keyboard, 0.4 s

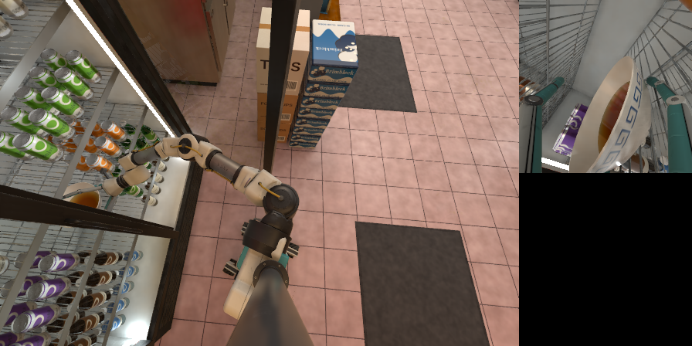R -803 872 183, -88 8 -47, 7 100 4, 175, tips 0 -96 200, 83 48 200, -83 48 200. Base. Head -66 69. Camera 942, 0 93 36, 100 0 0

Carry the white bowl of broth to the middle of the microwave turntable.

> a22 f5 s11 e3
